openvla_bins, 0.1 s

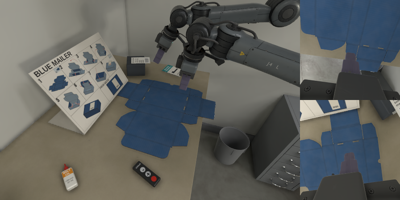R 34 -188 803, -38 67 64, 31 -56 77, 0. L 127 -53 649, -10 70 70, 34 -64 69, 0. Base. Camera 582, 2 -75 -66

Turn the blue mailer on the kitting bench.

128 133 133 128 128 128 0 128 133 132 128 128 128 1 128 128 128
